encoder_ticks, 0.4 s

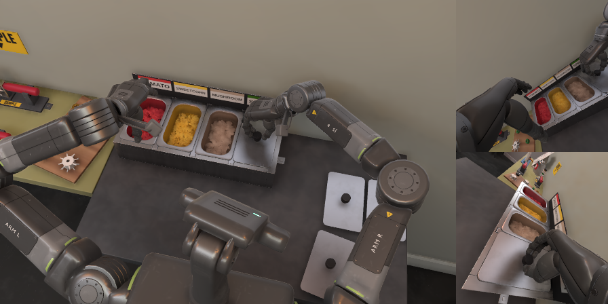R joints 116 21 -104 73 -53 55 145, 583 4 114, -1 1 -100, 21 98 1, 22, tips 15 26 124, 24 64 126, 6 62 125, -10 43 56, -22 42 51. L joints 134 65 -74 126 83 -93 59, 433 249 312, 26 0 -97, -97 0 -26, 96, tips 15 12 123, 21 -106 124, 4 -106 125, -13 -107 122, -28 -104 102. Torso joints 171. Base. Camera -110 -67 1077, 53 12 -84, 22 -97 1
3367,2287,868,2877,1445,2670,3697,22,15,26,124,24,64,126,6,62,125,-10,43,56,-22,42,51,3573,2792,1201,3480,2995,986,2723,96,15,12,123,21,-106,124,4,-106,125,-13,-107,122,-28,-104,102,171,0,0,2048

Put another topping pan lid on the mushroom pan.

3408,2331,866,2903,1472,2701,3688,38,15,20,124,24,73,125,6,72,125,-10,41,63,-21,39,58,3574,2791,1200,3481,2995,985,2724,96,15,12,123,21,-106,124,4,-106,125,-13,-107,122,-28,-104,102,171,0,0,2048
